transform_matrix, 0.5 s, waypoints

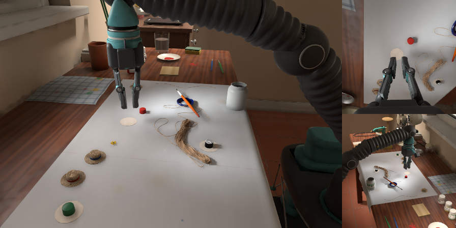R 166 -645 55, 0 1 -100, -31 95 1, 13. Camera 669 -488 302, -87 -11 -48, -13 99 1
matrix: -0.950 -0.314 -0.001 0.166 -0.314 0.950 0.006 -0.645 0.000 0.006 -1.000 0.055; gripper: 0.013

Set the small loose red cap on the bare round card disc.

matrix: -0.950 -0.313 -0.001 0.127 -0.313 0.950 0.005 -0.630 -0.001 0.006 -1.000 0.043; gripper: 0.032
